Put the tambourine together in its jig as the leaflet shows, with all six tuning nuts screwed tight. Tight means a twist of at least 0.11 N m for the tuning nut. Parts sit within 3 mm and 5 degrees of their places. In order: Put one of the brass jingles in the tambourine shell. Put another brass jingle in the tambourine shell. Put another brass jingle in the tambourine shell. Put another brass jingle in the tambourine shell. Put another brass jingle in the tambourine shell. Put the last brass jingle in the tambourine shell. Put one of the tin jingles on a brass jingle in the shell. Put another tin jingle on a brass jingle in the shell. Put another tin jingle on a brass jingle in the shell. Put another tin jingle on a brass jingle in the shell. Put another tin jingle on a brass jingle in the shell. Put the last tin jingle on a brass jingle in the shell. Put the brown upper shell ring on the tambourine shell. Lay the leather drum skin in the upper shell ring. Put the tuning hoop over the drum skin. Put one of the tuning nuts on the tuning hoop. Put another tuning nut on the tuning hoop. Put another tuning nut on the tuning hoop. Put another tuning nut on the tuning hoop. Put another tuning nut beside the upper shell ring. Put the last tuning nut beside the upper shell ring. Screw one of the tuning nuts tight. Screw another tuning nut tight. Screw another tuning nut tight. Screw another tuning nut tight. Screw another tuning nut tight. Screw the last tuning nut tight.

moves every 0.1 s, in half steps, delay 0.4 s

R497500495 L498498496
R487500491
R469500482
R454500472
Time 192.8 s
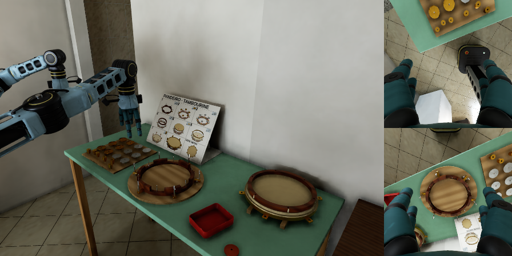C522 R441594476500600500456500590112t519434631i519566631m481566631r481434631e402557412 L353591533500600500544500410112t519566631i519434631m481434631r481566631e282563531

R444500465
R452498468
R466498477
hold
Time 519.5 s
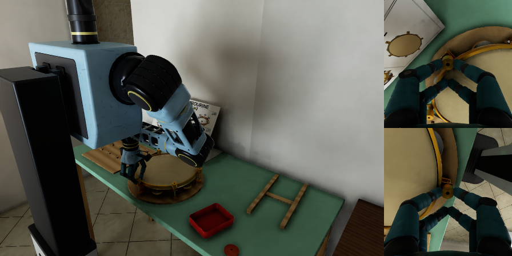C522 R443644466500600500449500414014t518485631i519515631m481506628r481494628e502586417 L492644518500600500506500400014t519515631i519485631m481494627r481506627e422558519

R510498502502578499500e505500497 L507498510500586500500i502519492
R509500500500564500500 L506498508500580500500t499488495i502520491m500508496r500492496
R506500499500542500500 L511498504500568500500i502520491
Ri499481491 L511498499500554500500i502519491
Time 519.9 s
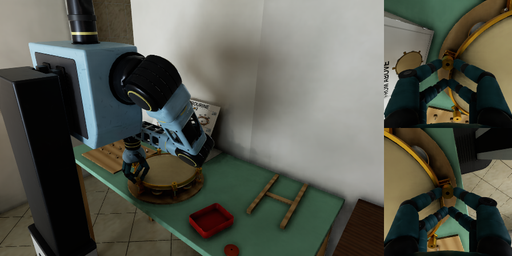C522 R444644467500600500413500450014t518485630i519515631m481506628r481494628e502586417 L492644521500600500458500409014t519515631i519484631m481494627r481506627e422557519

Ri499481491 L509498495502536499500i502519492
Ri499481491 Li502519491m500509496r500491496
Ri498481491 L502498495t500487495i502520491
Ri498481491 L500498496500504500500i502521491
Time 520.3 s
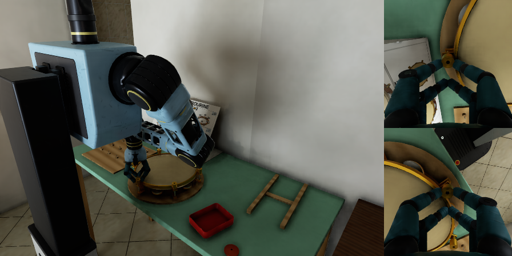C522 R446644468500600500402500480014t518484631i519515631m481506628r481494628e502587416 L493644523499600500425499433013t518514631i519485631m481494627r481506627e423557518

Ri498481491 Li502521491m500510495r500490495
Ri498481491 Li502520491
Ri498480491 Lt500488495i502520491m500509495r500491495
Rt501510496i498485494m500492496r500507496 Lt500491497i501515494m500507497r500493497
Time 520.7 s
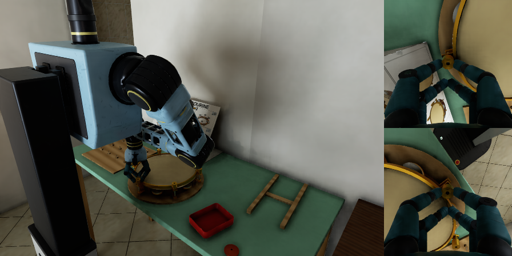C522 R446644468500600500402500482014t518485631i519515631m481506628r481494628e502587416 L494644523500600500418500443013t518515631i519485631m481494627r481506627e424557518

Rt500503499i499495498m500497499r500503499 Lt500497499i500505498m500502499r500498499
R498498496t500499500i500501500m500501500r500499500 Lt500501500i500499500m500499500r500501500
Rt500497500i500503500m500503500r500497500 Lt500503500i500497500m500497500r500503500
Rt500495500i500505500m500505500r500495500 L500498496t500505500i500495500m500495500r500505500
Rt501492500i500508500m500512502r500488502 Lt500509500i500492500m500488502r500512502
Rt501493500i500506500m500513502r500487502 Lt500506500i500494500m500487503r500513503
Rt501497500m500512502r500489502 Li500497500m500489503r500511503
Rr500493502 L499498498m500493502r500507502
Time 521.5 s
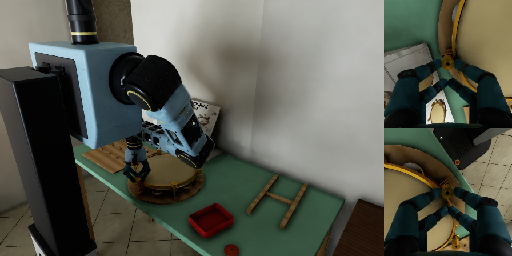C522 R446644468500600500402500482018t518482631i519517631m481507628r481492628e502587416 L494644523500600500417500444017t518516631i519483631m481493628r481507628e424557518

Rt500502500m500504501r500496501 Lm500496501r500504501
R501496497t500501500 L499494498
R502480499e513488512 L500478496
R502464499e522478520 L500462496m500499500r500501500
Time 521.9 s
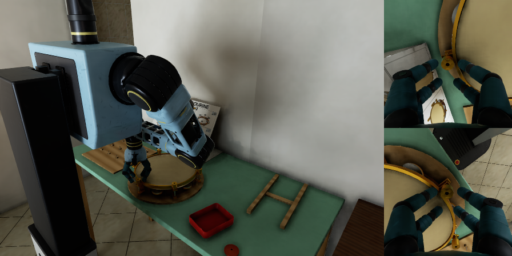C522 R446644468500600500402500482032t519475631i519523631m481519630r481481630e502587416 L494644523500600500418500443031t518524631i519476631m481481630r481519630e424557518

R505460497m500501500r500499500e523476520 L498460496
R510466497500498500500 L497466499500498500500
R519478493500486500500 L489478501500490500500
R527486491500466500500 L483486502500476500500
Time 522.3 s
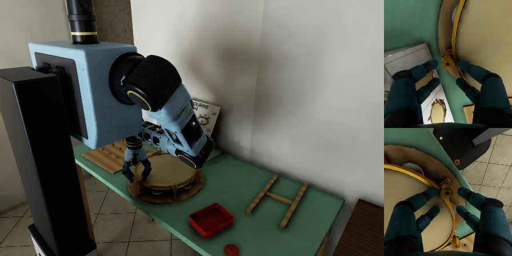C522 R446643468500600500402500483031t519476631i519523631m481523631r481477631e502587416 L494643523500600500418500443031t518524631i519476631m481477631r481523631e424556518

R535492489500428500500 L477492503500438500500
R538496487500392500500 L473494505500398500500
R543498487500364500500 L470496506500366500500
R545498486500350500500 L467498505500352500500
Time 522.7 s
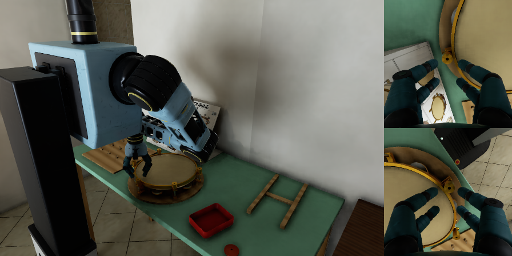C522 R447638468500600500402500481031t519476631i519523631m481523631r481477631e506584419 L493638523500600500418500442031t518524631i519476631m481477631r481523631e423553520

R546498486500346500500 L467498505500346500500
R546498486500344500500 L465498506500344500500
R546500486500344500500e548448502 L465498506500344500500
R546498486500342500500e543450501 L464498505500342500500
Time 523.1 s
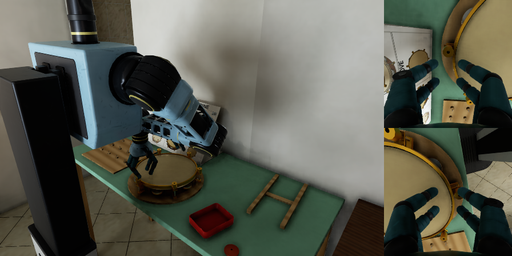C522 R453637466500600500421500439031t519476631i519523631m481524631r481476631e513579419 L490637524500600500449500414031t518524631i519476631m481477631r481523631e419553522

R546500486499342498500 L465498506500342500500
R546498486499342498500 L467500505500342500500
R546500486500342500500 L467500505500344500500
R545498486498344501500 L465500506500344500500
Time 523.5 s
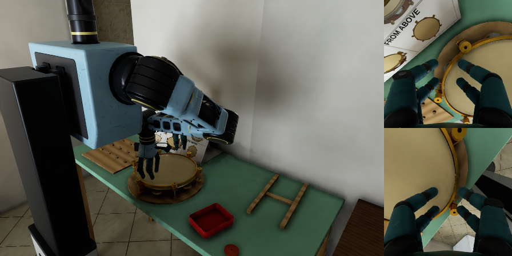C522 R460637464500600501491501400031t519476631i519523631m481524631r481476631e521570421 L485637525500600500528500404031t518524631i519476631m481477631r481523631e413554524

R545498486498344501500 L465500506498344501500
R545498486500344500500 L465498506498342501500
R546498486500342500500 L465498506498342501500
R546498486500342500500 L465498506500342500500
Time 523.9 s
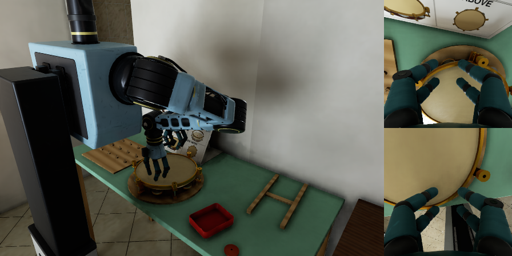C522 R467637462500600500568500427031t519476631i519524631m481524631r481476631e528562421 L480637526500600500590500456031t518524631i519476631m481477631r481523631e407556525

R546500486500342500500 L465500506501344502500
R545500486500342500500 L467500505500344500500
R543500487500342500500 L467500505498344501500
R540498486499342498500 L470498506500342500500
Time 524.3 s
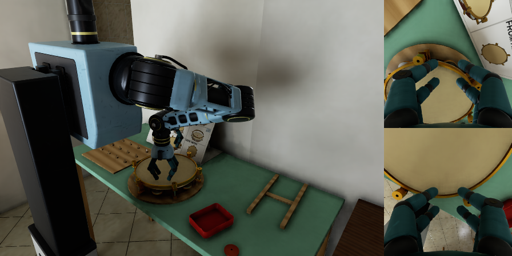C522 R474637461500600500600500501031t519476631i519524631m481524631r481476631e532553421 L474637527500600500593500537031t518524631i519476631m481477631r481523631e401557525

R537500488499344498500 L471498505498342501500
R533500490499348498500 L473500505498344501500
R527504491498376501500 L477500503498344501500
R521506492498408501500 L479502504500350500500
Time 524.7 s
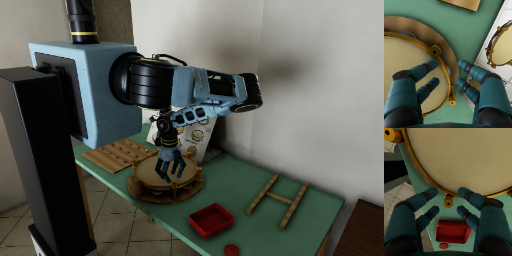C522 R481637459500600500566500575031t519476631i519524631m481524631r481476631e535545420 L469637529500600500535500594031t518524631i519476631m481477631r481523631e396559525

R512516494500446500500 L483504502501378502500
R507526496 L487506500500412500500
R503532496 L491516500500450500500
R501532497 L495526498
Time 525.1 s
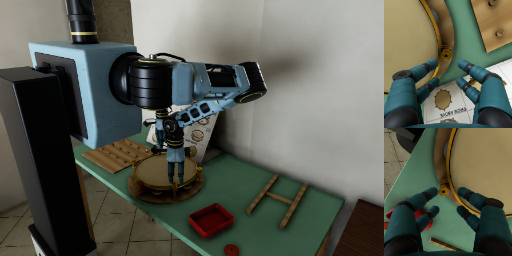C522 R486637457500600500493500600031t519476631i519524631m481524631r481476631e536538420 L465637530500600500455500589031t518524631i519476631m481477631r481523631e391562524

L499532498
R499512498 L499530498
L499520498
hold
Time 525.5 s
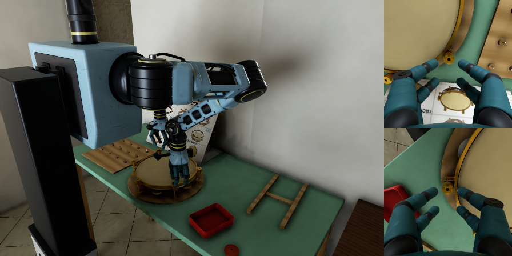C522 R488640457500600500470500595031t519476631i519524631m481524631r481476631e536539421 L463638530500600500414500552031t518524631i519476631m481477631r481523631e389564523

hold
hold
hold
Rt500511500i500490500m500489500r500511500 Lt500489500i500511500m500510500r500490500
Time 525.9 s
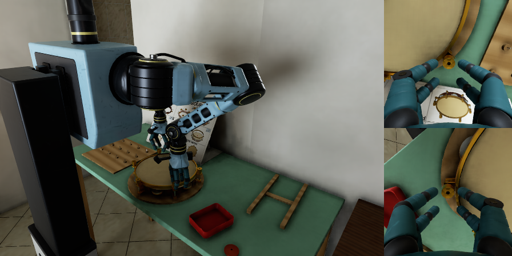C522 R488643457500600500470500595031t519476631i519524631m481524631r481476631e536540421 L463643531500600500412500548031t518524631i519476631m481477631r481523631e390565522

R501498497500502500500t500505499i500492498m500493498r500507498 L498500496t500495499i500508498m500508498r500492498
Rt500503500i500496500m500497500r500503500 Lt500497500i500504500m500504500r500496500
Rt500499500i500496500m500496500r500504500 L498498496500502500500t500501500i500505500m500505500r500495500
R500500496500502500500t500499501i500501501m500498501r500502501 L499498498t500492498i500510497m500510497r500491497
Rm500497501r500503501 Lt500484494i500522490m500521490r500479490
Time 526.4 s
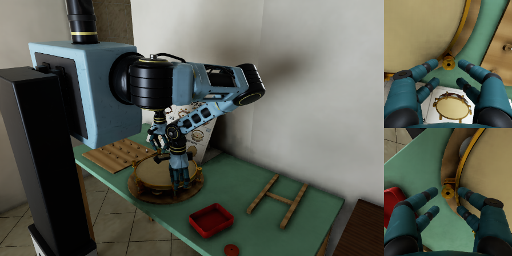C522 R488643457500600500470500595028t519478631i519522631m481522631r481478631e536541421 L463643531500600500413500548028t518522631i519478631m481478631r481522631e390566522

R498500496500502500500t500502499i500496499m500498499r500502499 L499498498500502500500t500478490i500530483m500528484r500472484
R498500496500510500500t500510496i500484493m500487494r500514494 L501498497500510500500t500481491m500521487r500479487
R500500491500548500500t500518493i500473487m500476488r500524488 L505498493500550500500t500480491i500530483r500481489
R500500482500594500500t500519491i500469483m500474485r500527485 L511498486500598500500m500518490e518486509
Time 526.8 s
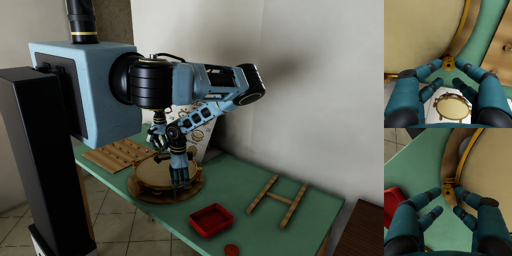C522 R488643457500600500471500596020t519481631i519517631m481516631r481484631e536540421 L462643530500600500413500549017t518518631i519484631m481486631r481514630e390566522

R499498476500630500500t500516493i500474487m500484491r500515491 L512498480502636499500t500481492
R495498473500648500500t500518492i500472485m500482490r500518490e516534461 L512496476502656499500
R489498474500656500500t500519492i500470484m500481489r500519489 L508496471502662499500
R486498476500658500500 L503498471500666500500
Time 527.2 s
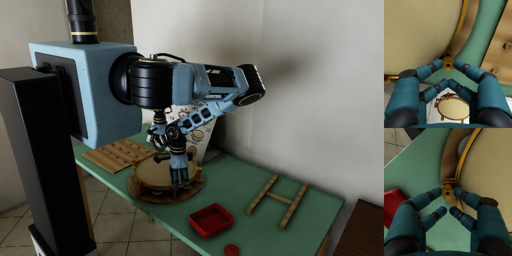C522 R488643457500600500477500597015t519484630i519515630m481506627r481494627e536541421 L463643530500600500416500554013t518515630i519485630m481495626r481505626e390566522

R480498479500658500500t500518492 L496498470500666500500
R478498482500658500500 L491498473500666500500
R474500488500658500500 L486498476500666500500i500529484r500482490
R474500493502660499500 L482498478500666500500
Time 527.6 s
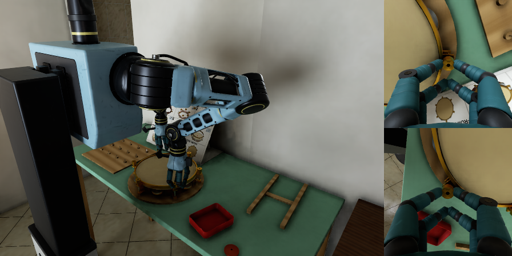C522 R487643453500600500546500589013t519485630i519515630m481505627r481495627e538546415 L464643528500600500476500597013t518515630i519486630m481495627r481505627e392563524

R473500500502660499500 L478498482502666499500
R475498504502660499500i500471484m500482489r500518489 L476498488502666499500e492474511
R478498509500660500500 L474498493500666500500t500482492i500528485m500517490r500483490
R480500514500658500500e479548486 L472498498500666500500
